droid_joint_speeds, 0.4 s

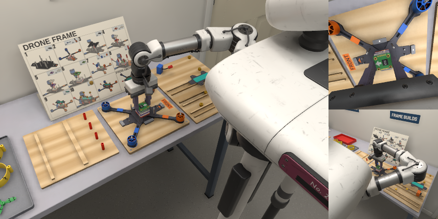R joints 46 101 -86 122 -78 87 -104, 627 113 70, 0 0 -100, -1 100 0, 41. Torso joints 601. Base. Camera -48 486 800, 58 -41 -70, -56 -83 2

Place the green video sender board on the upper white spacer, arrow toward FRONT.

[0.00, -0.01, -0.02, 0.00, -0.02, -0.01, 0.00, 0.70, 0.000, 0.000, 0.000, 0.000]
